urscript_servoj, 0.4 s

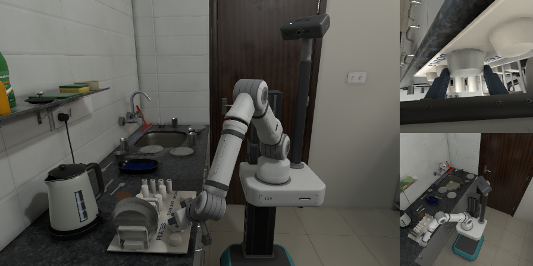R joints 33 43 101 -52 70 -36, 386 -404 888, -62 -48 -62, 61 -79 0, 57. Torso joints 467. Base. Camera 1129 -304 1419, -96 -3 -29, -3 100 -2
servoj([0.5690, 0.7538, 1.7541, -0.9030, 1.2180, -0.6346])
rq_move(123)
set_torso([0.467])
set_base([0.000, 0.000, 0.0000])

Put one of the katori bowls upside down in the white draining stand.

rq_move(91)
set_base([0.000, 0.000, -0.0003])
